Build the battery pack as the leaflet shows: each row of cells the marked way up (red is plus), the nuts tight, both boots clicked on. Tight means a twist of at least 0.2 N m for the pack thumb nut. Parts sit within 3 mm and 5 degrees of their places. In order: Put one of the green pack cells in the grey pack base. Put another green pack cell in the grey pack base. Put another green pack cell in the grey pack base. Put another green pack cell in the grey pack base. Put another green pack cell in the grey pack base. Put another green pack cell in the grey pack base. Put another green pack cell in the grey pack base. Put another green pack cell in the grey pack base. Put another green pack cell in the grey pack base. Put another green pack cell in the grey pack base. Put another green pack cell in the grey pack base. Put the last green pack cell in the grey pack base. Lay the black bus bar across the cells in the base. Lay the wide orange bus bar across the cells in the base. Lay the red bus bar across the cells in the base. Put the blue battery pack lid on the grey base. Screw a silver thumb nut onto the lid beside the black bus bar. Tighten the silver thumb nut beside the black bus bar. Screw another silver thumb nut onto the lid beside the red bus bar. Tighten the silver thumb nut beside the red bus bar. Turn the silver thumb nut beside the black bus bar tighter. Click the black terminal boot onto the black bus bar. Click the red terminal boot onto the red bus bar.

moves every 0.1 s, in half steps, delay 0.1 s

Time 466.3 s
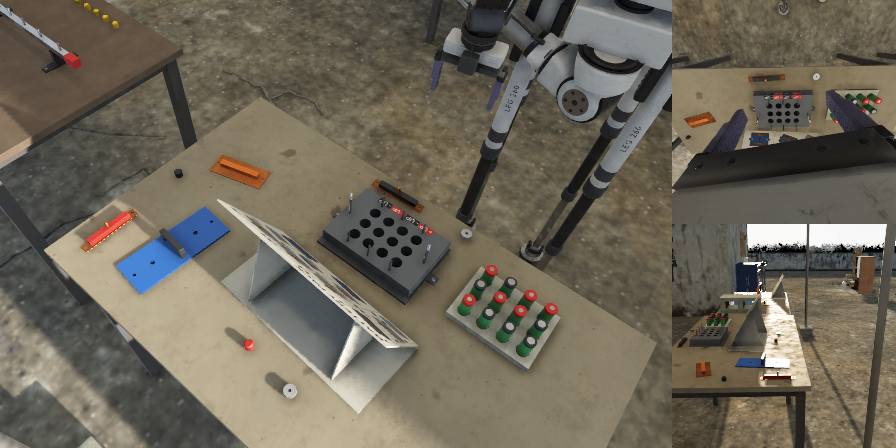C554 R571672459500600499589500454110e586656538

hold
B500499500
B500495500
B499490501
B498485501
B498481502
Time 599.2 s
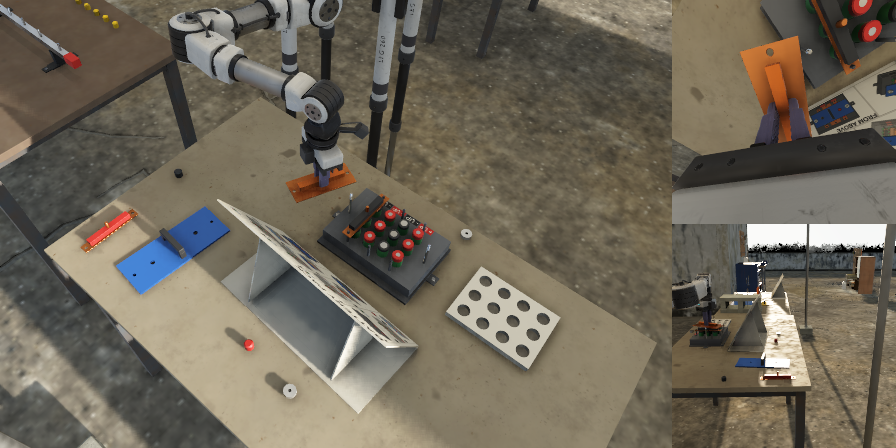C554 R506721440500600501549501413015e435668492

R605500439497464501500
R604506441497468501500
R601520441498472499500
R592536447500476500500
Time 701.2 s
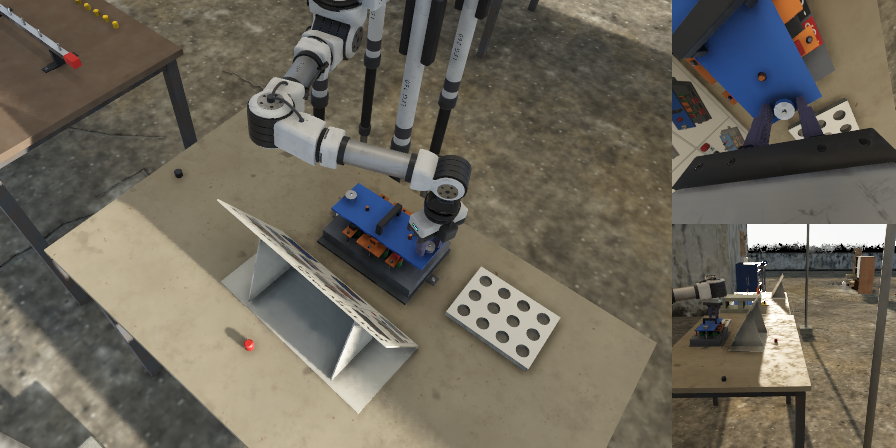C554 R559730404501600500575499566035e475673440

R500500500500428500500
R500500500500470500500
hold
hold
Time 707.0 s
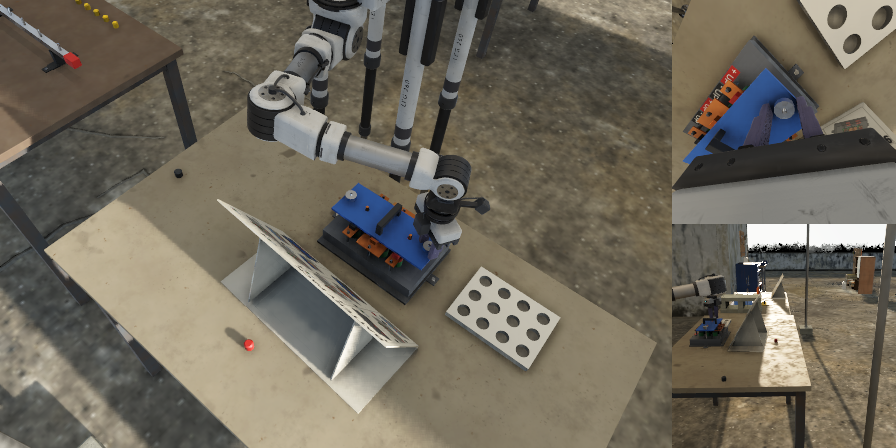C554 R559730404501600500551499414035e475669440

R500500500500382500500
R501500498500382500500
R500500500500382500500
R500500500500382500500
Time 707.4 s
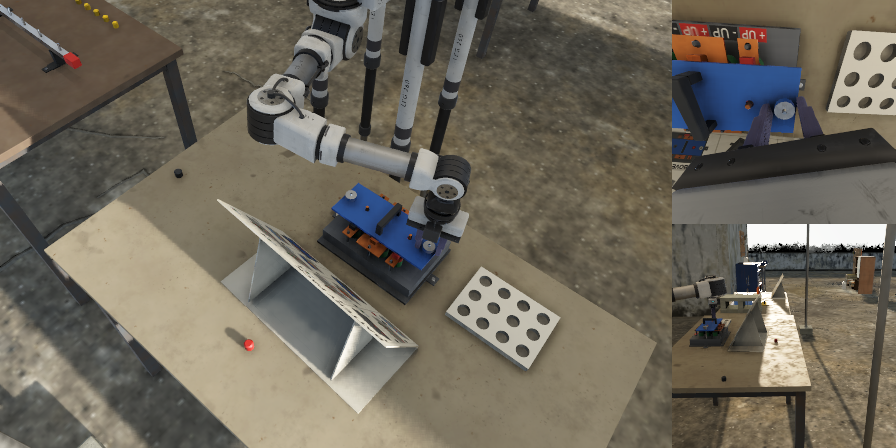C554 R559730404501600500595499469035e475670440

R500500500500382500500
R500500500500382500465
R502500501500382500500e501514498
R500500500500390500500
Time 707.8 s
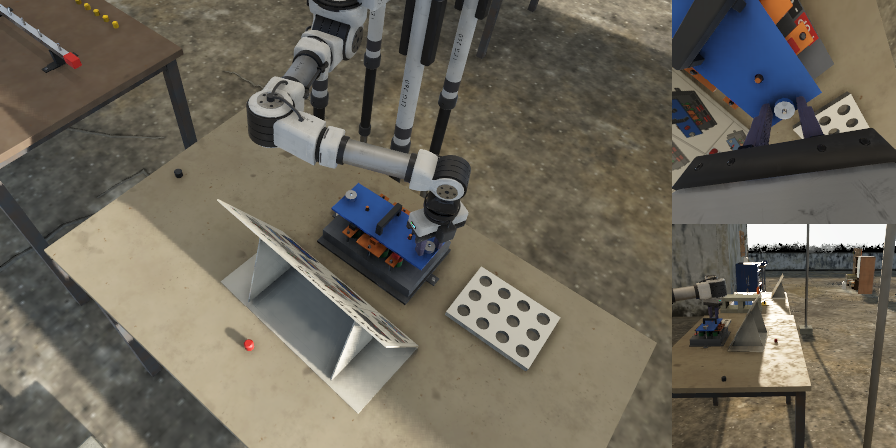C554 R559730404501600500587499549035e475672440

R500500500500428500500
hold
hold
R500500500500500500500
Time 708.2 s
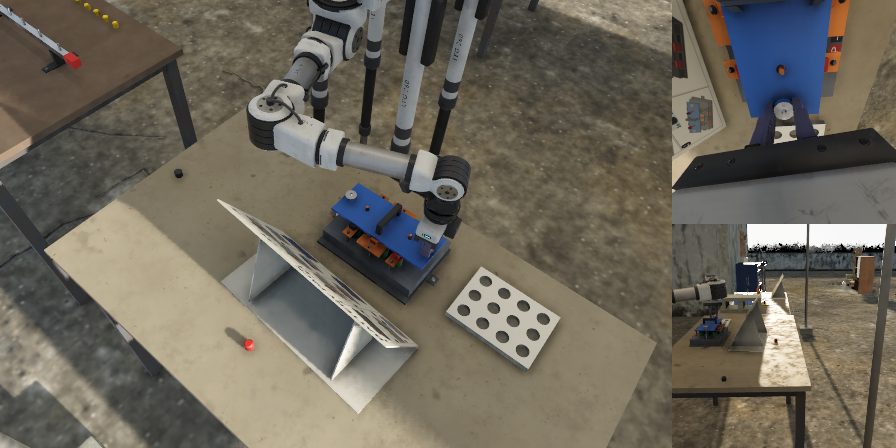C554 R559730404501600500551499586024e475674440

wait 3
R500500500500544500500
R500500500500590500500
R500500500500616500500
R500500500500616500500
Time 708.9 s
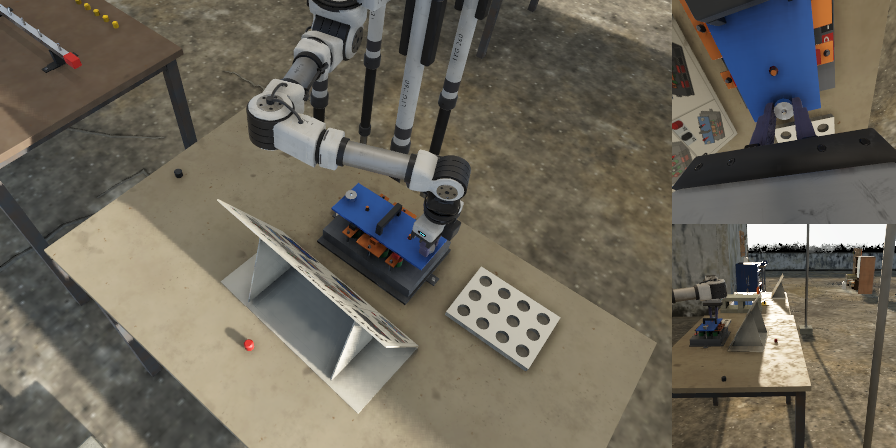C554 R559730404501600500573499568024e475673440

R500500500500616500500
R500500500500616500500
R500500500502618501500e503494499
R500500500502618501500
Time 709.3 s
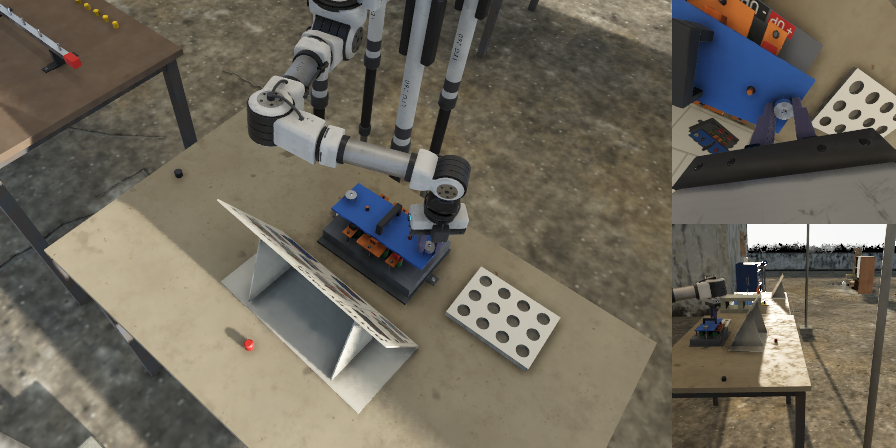C554 R559730404501600500599499484024e475671440

R498500499500618500500
R498500499500616500500
R498500499500616500500
R498500499500616500500
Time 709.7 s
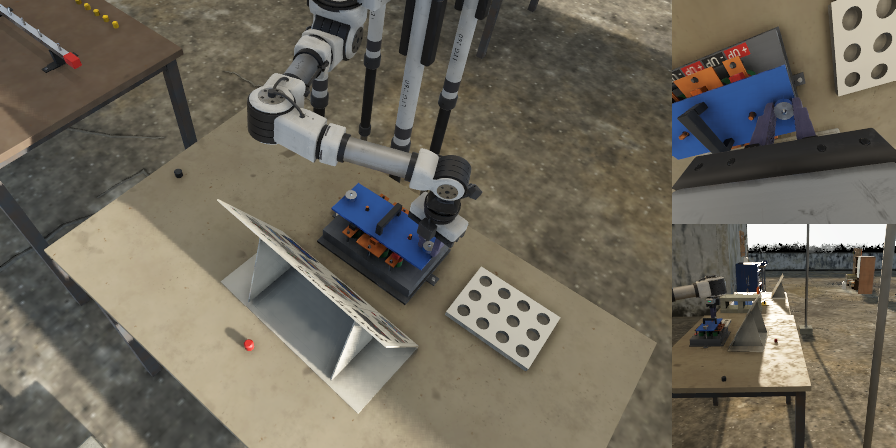C554 R560730404501600500556499417024e475669440

R498500499502618501500
R497500501502618501500e503494499
R497500501500618500500
R497500501500612500500
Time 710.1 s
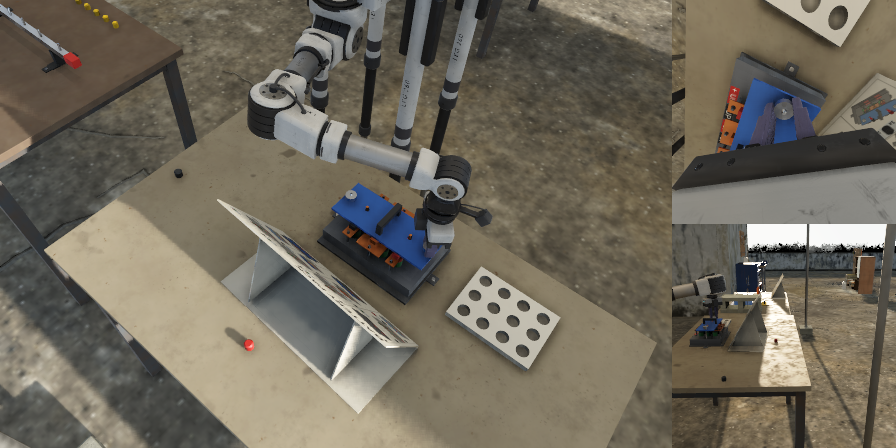C554 R560730404501600500487500401024e476667440

R497500501502594501500
R497500501502572501500
R497500501500560500500
R497500501500556500500
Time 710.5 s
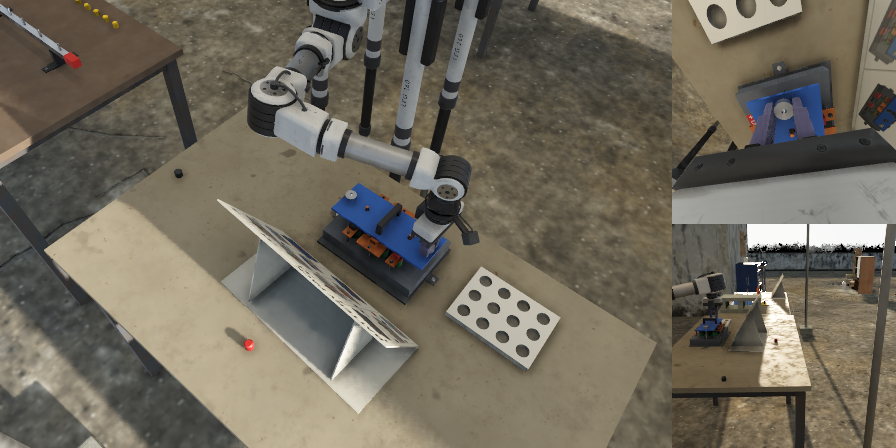C554 R560730404501600500429500430024e476665440

R499500502500556500500
R499500502502556501500
R499500502502556501500
R499500502500556500500
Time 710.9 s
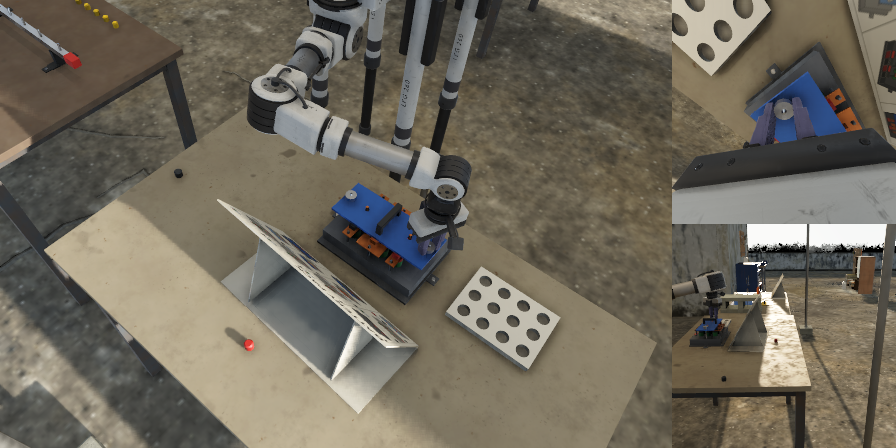C554 R560730404501600500406501467024e476663441

R499500502500558500500
R499500502500558500500
R499500502501556498500
R499500502501556498500
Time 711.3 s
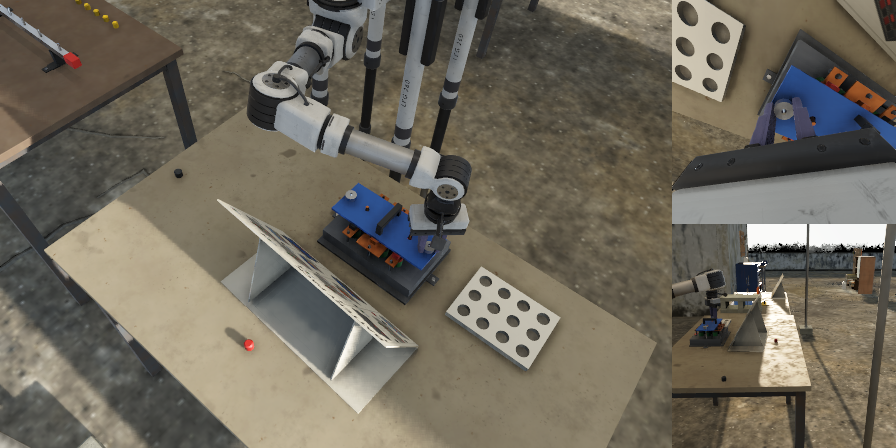C554 R560731404501600499400501501024e477661441

R499500502502556501500
R499500502502556501500
R499500502500558500500
R499500502500556500500
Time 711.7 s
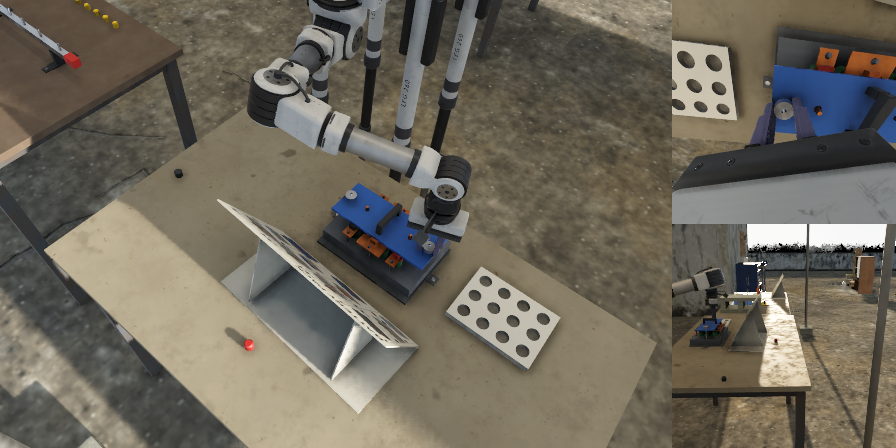C554 R560731404501600500408501539024e477660441

R499500502500542500500
R499500502500528500500
R499500502500522500500
R499500502500520500500
